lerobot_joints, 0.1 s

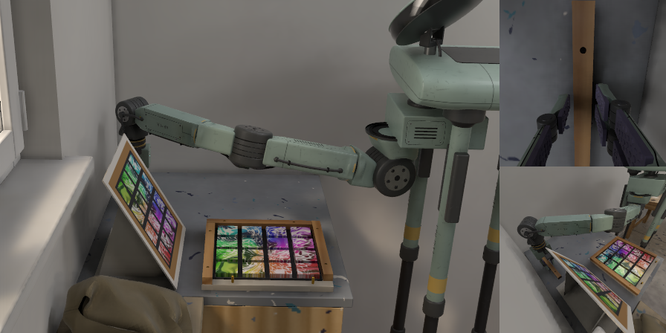R joints -14 103 97 51 76 92 -127, 887 -134 34, 0 0 -100, 100 1 0, 30. Torso joints 545. Base. Camera 615 1656 847, -2 -93 -37, -100 1 3
{"j1.pos": -13.9, "j2.pos": 102.5, "j3.pos": 97.3, "j4.pos": 50.7, "j5.pos": 75.8, "j6.pos": 92.3, "j7.pos": -127.1, "grip.pos": 25, "t1.pos": 544.7, "forward.pos": 0.0, "left.pos": 0.0, "turn_left.pos": 0.0}

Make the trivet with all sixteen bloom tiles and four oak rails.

{"j1.pos": -14.0, "j2.pos": 102.4, "j3.pos": 97.4, "j4.pos": 50.9, "j5.pos": 75.8, "j6.pos": 92.2, "j7.pos": -127.1, "grip.pos": 0, "t1.pos": 544.7, "forward.pos": -0.1, "left.pos": 0.0, "turn_left.pos": 0.0}
